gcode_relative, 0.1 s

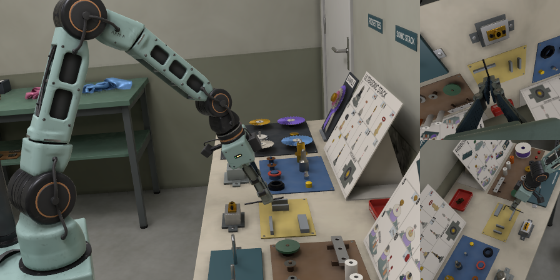R 540 92 90, 39 -1 -92, 33 93 13, 3. Base. Camera 131 -1048 646, 23 92 -31, 96 -27 -10

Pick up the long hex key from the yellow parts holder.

G91 G1 X-7.2 Y6.2 Z0.6 A-5.0 B0.4 C-1.0 S0.0
